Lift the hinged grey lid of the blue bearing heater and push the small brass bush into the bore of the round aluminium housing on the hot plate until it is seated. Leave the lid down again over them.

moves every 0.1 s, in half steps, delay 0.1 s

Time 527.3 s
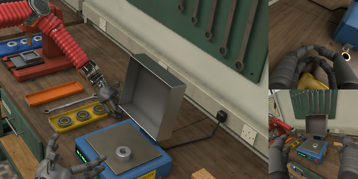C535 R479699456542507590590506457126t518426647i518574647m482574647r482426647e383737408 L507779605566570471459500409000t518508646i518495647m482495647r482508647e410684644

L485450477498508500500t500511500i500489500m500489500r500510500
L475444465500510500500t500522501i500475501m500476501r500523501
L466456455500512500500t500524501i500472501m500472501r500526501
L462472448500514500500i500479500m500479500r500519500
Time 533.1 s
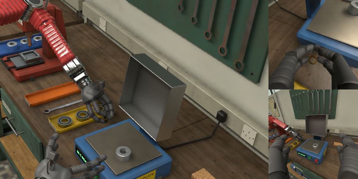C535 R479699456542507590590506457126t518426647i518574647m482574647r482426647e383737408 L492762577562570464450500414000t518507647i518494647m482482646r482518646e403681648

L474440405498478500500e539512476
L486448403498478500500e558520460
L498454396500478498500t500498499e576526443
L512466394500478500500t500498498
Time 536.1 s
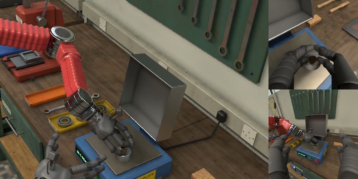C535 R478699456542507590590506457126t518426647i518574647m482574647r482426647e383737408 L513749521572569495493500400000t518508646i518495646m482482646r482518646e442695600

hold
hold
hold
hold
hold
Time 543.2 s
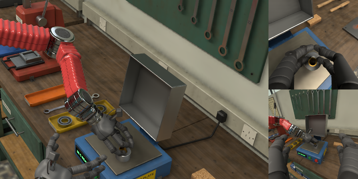C535 R479699456542507590590506457126t518426647i518574647m482574647r482426647e383737408 L513749521572570495493500400000t518508646i518495646m482482646r482517646e442695600

L506492498503500520500
L508492498505500526500
L506494498507500528500
L506494498507500530500
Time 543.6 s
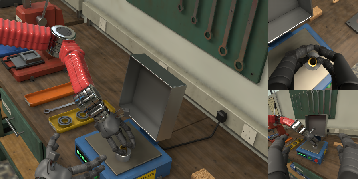C535 R479699456542507590590506457126t518426647i518574647m482574647r482426647e383737408 L514749521559580498492503400000t518508646i518495646m482482646r482517646e444692597

L506494498507500530500
L506496500507500528500
L504496498505500522500
L502496498503500516500
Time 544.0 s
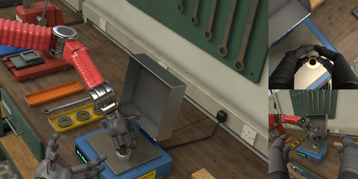C535 R479699456542507590590506457126t518426647i518574647m482574647r482426647e383737408 L515749521541591502492506401000t518508646i518495646m482482646r482517646e447688590

L500496500502500508500
hold
hold
Li500503499
hold
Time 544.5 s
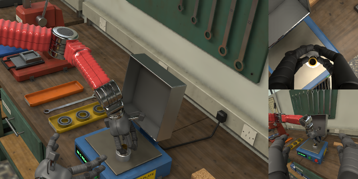C535 R479699456542507590590506457126t518426647i518574647m482574647r482426647e383737408 L515749521536593503491506401000t518508646i518495646m482482646r482517646e448687587

hold
hold
hold
hold
hold
hold
hold
hold
hold
hold
hold
hold
hold
Li500504498
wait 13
L498496502
hold
L498498502i500503499
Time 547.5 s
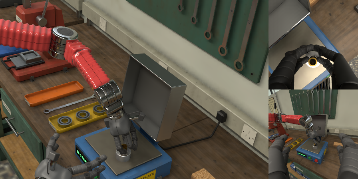C535 R479699456542507590590506457126t518426647i518574647m482574647r482426647e383737408 L515749521536593503491506401000t518508646i518495646m482482646r482517646e448687587

L498502502
L498504502
L498502500
L498502500
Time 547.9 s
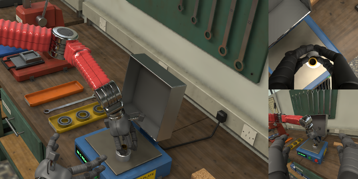C535 R479699456542507590590506457126t518426647i518574647m482574647r482426647e383737408 L515750521536593503491506401000t518508646i518495646m482482646r482517646e448688587

L498502500
L498500500
hold
hold
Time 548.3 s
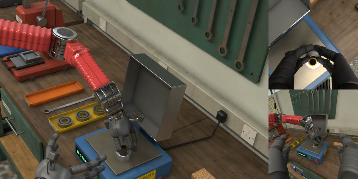C535 R479699456542507590590506457126t518426647i518574647m482574647r482426647e383737408 L515750521536593503491506401000t518508646i518495646m482482646r482517646e448688587

hold
hold
hold
hold
hold
hold
Li500504498
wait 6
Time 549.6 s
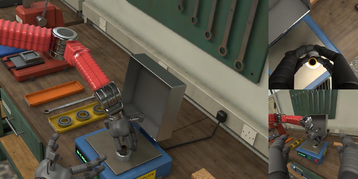C535 R479699456542507590590506457126t518426647i518574647m482574647r482426647e383737408 L515750521536593503491506401000t518508646i518495646m482482646r482517646e448688587

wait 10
Li500503499
Lt500499499i500502499
Lt500505500i500495500m500501499r500501500
Lt500513501i500485501m500497500r500504501
Lt500517501i500480501m500495501r500506501
Lm500495501r500507502
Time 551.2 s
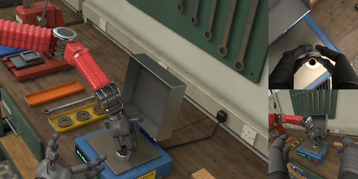C535 R479699456542507590590506457126t518426647i518574647m482574647r482426647e383737408 L515750521536593503491506401013t518516646i518487646m482480646r482517645e448688587

Lt500506500i500491500r500508502
Li500497500r500508502
Lr500509502
Lt500499500i500501500r500509502
Lr500509502
L498498500500500498500r500509502
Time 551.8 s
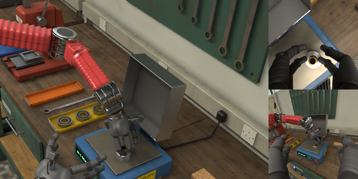C535 R478699456542507590590506457126t518426647i518574647m482574647r482426647e383737408 L515750521536593503491506401034t518525647i518475647m482476647r482521646e448688587

L498496500500500494500t500499500i500501500
L496494500498500488500
L492492500495500480500
L488490504493500472500r500503501
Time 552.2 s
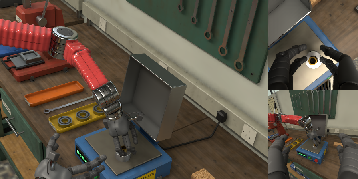C535 R479699456542507590590506457126t518426647i518574647m482574647r482426647e383737408 L515750521540592502491506401031t518524647i518476647m482476647r482527647e447688589

L488486504493500468500r500497500
L488486504493500468500r500494499
L488486502493500470500
L488488502493500472500
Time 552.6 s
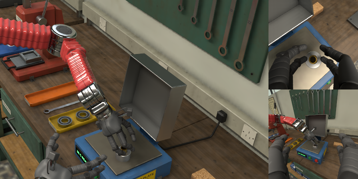C535 R479699456542507590590506457126t518426647i518574647m482574647r482426647e383737408 L514747521559581498492503400031t518523647i518476647m482476647r482527648e445690597

L490490502495500478500
L494492502497500486500
L496496500498500492500
hold
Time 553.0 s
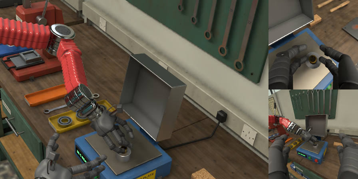C535 R479699456542507590590506457126t518426647i518574647m482574647r482426647e383737408 L512745522571570495493500400031t518523647i518476647m482476647r482524647e443693601

L498498500
hold
Lt500498500i500503500m500503500r500497500
L500494502t500495500i500505500m500506500r500495500
L502494502i500505500r500495500
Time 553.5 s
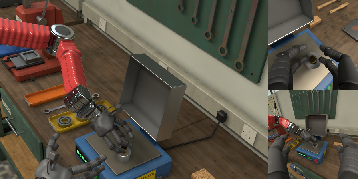C535 R479699456542507590590506457126t518426647i518574647m482574647r482426647e383737408 L512746522572569495493500400029t518523647i518478647m482477647r482523647e442693601

Lt500495500i500505500m500506500r500495500
Lt500495500i500505500m500506500r500494500
L498496500t500495500i500505500m500506500r500495500
Lt500495500i500505500m500506500r500494500
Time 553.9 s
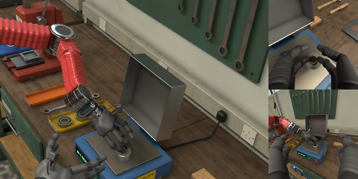C535 R479699456542507590590506457126t518426647i518574647m482574647r482426647e383737408 L512745522572569495493500400016t518516647i518484647m482485647r482516647e442693601

Lt500495500i500506500m500506500r500494500
Lt500495500i500506500m500506500r500494500
Lt500495500i500506500m500506500r500494500
L498498500t500495500i500506500m500506500r500494500
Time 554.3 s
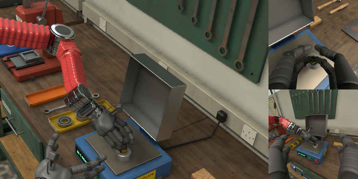C535 R479699456542507590590506457126t518426647i518574647m482574647r482426647e383737408 L512745522572569495493500400004t518510647i518490647m482491647r482510647e442693601

L498504500t500495500i500505499r500495499
L498508500t500496498i500508496m500508496r500492496
L498510502t500485492i500522488m500523487r500477488
L498514500i500522488r500477488
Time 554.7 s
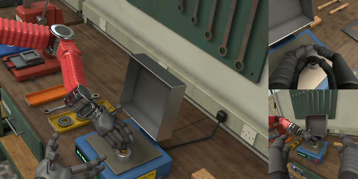C535 R478699456542507590590506457126t518426647i518574647m482574647r482426647e383737408 L513746522572569495493500400000t518506646i518494646m482494647r482506647e442693601

L496518500t500493497i500512495m500512495r500488495
L496522500t500498499i500504498m500505498r500495498
L496526500
L498530500t500498499i500504498m500505498r500496498
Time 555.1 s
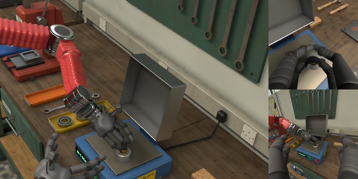C535 R478699456542507590590506457126t518426647i518574647m482574647r482426647e383737408 L513746522573568495493500400000t518506646i518494646m482495646r482505646e442694601

Lm500505498
Lm500504499r500497499
Lr500497499
L496528502
Lm500504499r500498499
Lm500503499
hold
Lr500498500
L494526502t500498498i500504498m500502500r500499500
L494520502
L494514502
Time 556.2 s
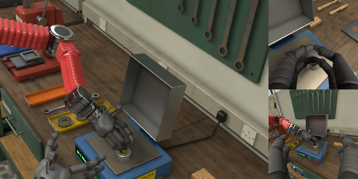C535 R478699456542507590590506457126t518426647i518574647m482574647r482426647e383737408 L513746522573568495493500400000t518507646i518494646m482494644r482506644e442694601

L494506502t500498499
L494500502i500503499r500499500
L496496500m500501500r500499500
L498492500
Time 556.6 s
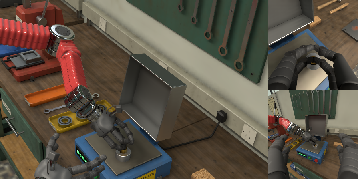C535 R479699456542507590590506457126t518426647i518574647m482574647r482426647e383737408 L512746522572569495493500400000t518507646i518494646m482494645r482507645e442693601

Lm500502499
Lt500503501i500497501m500494502r500506502
L498496502t500501501i500499501m500496501r500504501
Lt500499501i500500501m500497501r500503501
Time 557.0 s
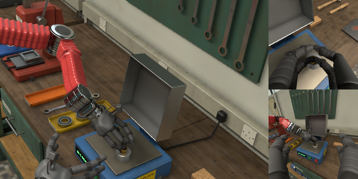C535 R479699456542507590590506457126t518426647i518574647m482574647r482426647e383737408 L512745522572569495493500400000t518507646i518494646m482493645r482507645e442693601

L494492498t500505500i500493500m500494500r500506500
L483478487t500508500i500490500m500492500r500508500
L467460479502500500500t500511500i500488500m500489500r500510500e508480490
L457450474510502502500t500511500i500488500m500489500r500510500
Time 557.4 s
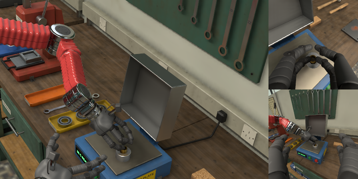C535 R479699456542507590590506457126t518426647i518574647m482574647r482426647e383737408 L511743521572569495493500400008t518512647i518489647m482486646r482514646e443692601

L461444480518506503500t500511500i500488500m500489500r500510500
L484446501526508505500t500511500i500488500m500489500r500511500
L507448520532510505500t500511500i500488500m500489500r500511500
L519450529536510505500t500511500i500488500m500489500r500511500
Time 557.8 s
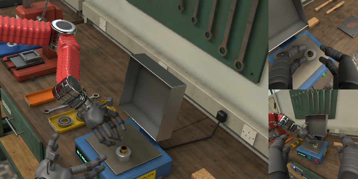C535 R479699455542507590590506457126t518426647i518574647m482574647r482426647e383737408 L504733518570571501489512401035t518526647i518475647m482474646r482526646e445685598

L519450529538510506500t500510500i500489500m500490500r500510500
L517452529536510505500
L519450531536512505500t500503500i500496500m500497500
L519450531536512505500m500499500
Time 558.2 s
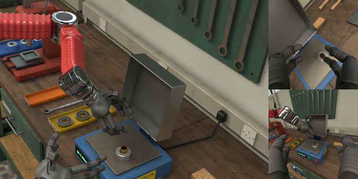C535 R479699455542507590590506457126t518426647i518574647m482574647r482426647e383737408 L508723524568572514480537409060t518538647i518462647m482462646r482538647e447675595

L517452529534510505500
L519450529536510505500
L519450529536510505500
L519448531536510505500
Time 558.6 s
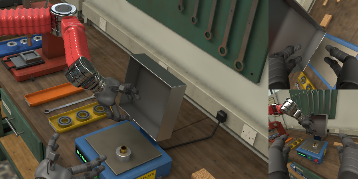C535 R479699455542507590590506457126t518426647i518574647m482574647r482426647e383737408 L513713531567569527471558424062t518539647i518461647m482461646r482539646e448667593

L517452531534510505500
L517452529534512505500
L517450531536510505500
L517450529534510505500
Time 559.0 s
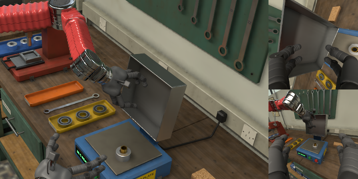C535 R479699456542507590590506457126t518426647i518574647m482574647r482426647e383737408 L517703538567563539463574444062t518539647i518461647m482461646r482539646e448659591

L515456527532510503500
L511464520526508503500
L507476514518506503500
L504486506
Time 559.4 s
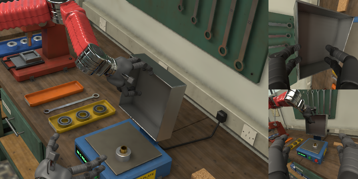C535 R479699456542507590590506457126t518426647i518574647m482574647r482426647e383737408 L521694544568556548457583465062t518539647i518461647m482461646r482539646e447653590

hold
hold
L521498517498500502500
L545498534498500504500
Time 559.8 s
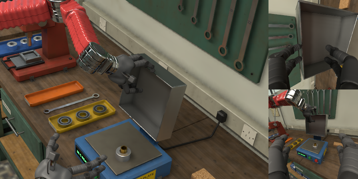C535 R479699456542507590590506457126t518426647i518574647m482574647r482426647e383737408 L521692545568555549456584468062t518539647i518461647m482461646r482539646e447652590

L558498546496500504500
L556500544496500504500
L547504536496500504500
L535510527498500504500
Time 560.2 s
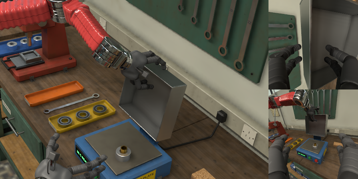C535 R479699456542507590590506457126t518426647i518574647m482574647r482426647e383737408 L533693553566558548453582466062t518539647i518461647m482461646r482539646e447653592

L519518517
L506522506
L492514496502500496500
L479504487504500492500
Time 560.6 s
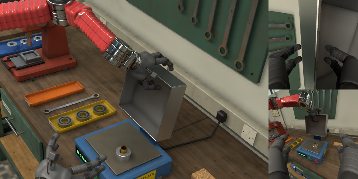C535 R479699456542507590590506457126t518426647i518574647m482574647r482426647e383737408 L538696556565560547451580465062t518539647i518461647m482461646r482539646e447655592

L467498479506500488500
L457498472511500484500
L451502466513500483500
L449506464515500481500i500501499e503490478
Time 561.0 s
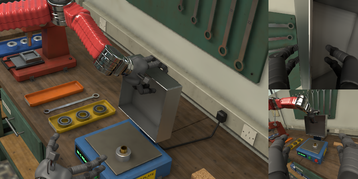C535 R479699456542507590590506457126t518426647i518574647m482574647r482426647e383737408 L532698552570552550458586470063t518539647i518460647m482460647r482539646e447655592

L448510462515500481500e503478464
L446508462511500484500i500502499m500502500e502468458
L449500464500500500500i500501500m500501500e499472472
L451496468491498514500
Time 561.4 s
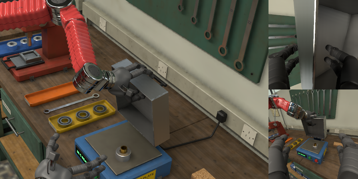C535 R479699456542507590590506457126t518426647i518574647m482574647r482426647e383737408 L521700545576537554470593478062t518539647i518461646m482461647r482539646e448651585

L453510470483498523500
L455530470481500527500
L459542470481500527500
L463544474481500525500
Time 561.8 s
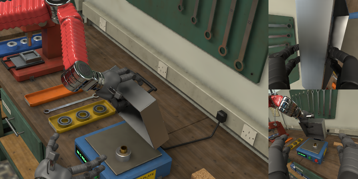C535 R479699456542507590590506457126t518426647i518574647m482574647r482426647e383737408 L511703537569552550457585469061t518539647i518461646m482461647r482539646e448650584

L465542477483500525500
L471538481485500521500
L475532483487500516500
L482522489492500512500
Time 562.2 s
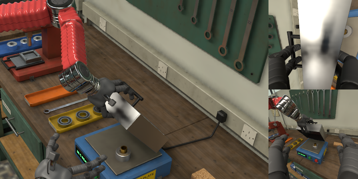C535 R479699456542507590590506457126t518426647i518574647m482574647r482426647e383737408 L504713532558569542443572460062t518539647i518461646m482461647r482539646e449655585

L488510494494500508500
hold
L498496500
hold
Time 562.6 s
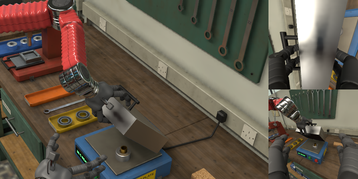C535 R479699456542507590590506457126t518426647i518574647m482574647r482426647e383737408 L502717530554574539440567457062t518539647i518461646m482461647r482539646e449657585

L498498500t500501499i500498500m500498500r500502500
L494506498502500496500t500505499i500494500m500494500r500505500
L490514496504500494500t500510499i500491500m500491500r500508500
L488518494504500494500t500514500i500488500m500489500r500511500
L490518496504500494500t500510501i500486500m500486500r500510500
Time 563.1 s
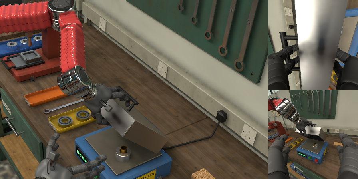C535 R479699456542507590590506457126t518426647i518574647m482574647r482426647e383737408 L501719530556573540441569458071t518544646i518457646m482457647r482543647e449658584

L492518496504500492500i500488500m500488500r500507500
L492520496504500492500i500490499m500490499
L490520496504500494500t500499500
L490520496504500494500m500497499
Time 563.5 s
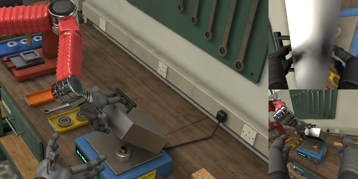C535 R479699456542507590590506457126t518426647i518574647m482574647r482426647e383737408 L499723529560568542445573460094t518554647i518444647m482444647r482553647e450660581

L490520496504500494500i500499500m500499500
L490518494504500494500i500501500m500501500
L490518494504500494500i500502501m500502500
L488518494504500496500i500502501m500503500
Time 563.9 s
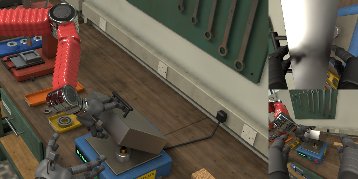C535 R479699456542507590590506457126t518426647i518574647m482574647r482426647e383737408 L498728527563564545448577463095t518553647i518442646m482442646r482553647e451663578

L482524489502500498500i500502501m500503500
L477528483i500502500m500502500
L471536481498500504500i500502500m500502500
L467542479496500506500
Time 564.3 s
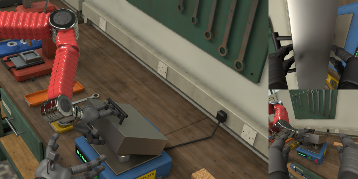C535 R479699456542507590590506457126t518426647i518574647m482574647r482426647e383737408 L494733525564562546450579464092t518553647i518445647m482446646r482553647e451666574

L469546479i500501499
L475544483498500502500
L482538489m500499500
L490526496500500500500
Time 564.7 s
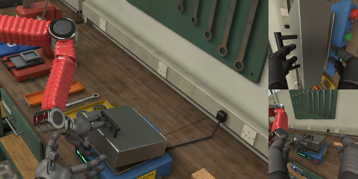C535 R479699456542507590590506457126t518426647i518574647m482574647r482426647e383737408 L488744520562564545448577462089t518553647i518448647m482448646r482553647e451673569

L494516498502500498500i500498500m500498500
L496508500i500497500m500497500
L498506500
L498504500i500497500m500497500
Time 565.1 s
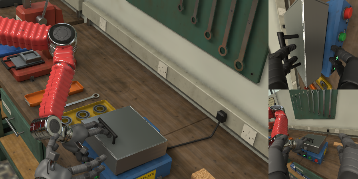C535 R479699455542507590590506457126t518426647i518574647m482574647r482426647e383737408 L487748519563563545448577463089t518553647i518448646m482448647r482553647e451676567

L498502502i500497500m500497500
L498502502500500498500
L500502502
L500502502
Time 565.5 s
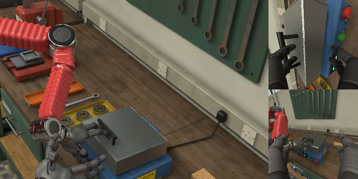C535 R479699455542507590590506457126t518426647i518574647m482574647r482426647e383737408 L486750519563563545449578463090t518553647i518447647m482447647r482553647e451677567

L498502502
L500504502502500500500
L500504500500500500500m500498499
L500502500
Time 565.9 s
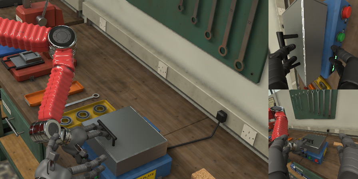C535 R479699455542507590590506457126t518426647i518574647m482574647r482426647e383737408 L486751519563562546449578464090t518553647i518447647m482447647r482553647e451678566

Li500498500
hold
Li500499500
L498498502
L496498500
L484498491i500501500m500500501
